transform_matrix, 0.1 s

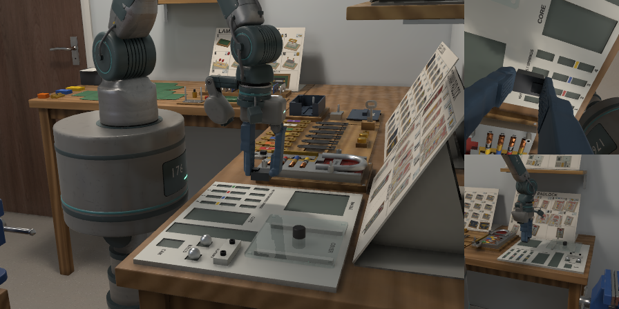R 438 -227 78, -5 1 -100, -100 0 5, 37. Base. Camera 748 -1232 423, -32 90 -29, 95 32 -3
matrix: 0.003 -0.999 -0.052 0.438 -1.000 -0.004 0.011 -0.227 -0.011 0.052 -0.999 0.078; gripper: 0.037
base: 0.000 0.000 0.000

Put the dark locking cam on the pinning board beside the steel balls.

matrix: 0.004 -0.998 -0.055 0.418 -1.000 -0.004 0.002 -0.275 -0.002 0.055 -0.998 0.077; gripper: 0.026
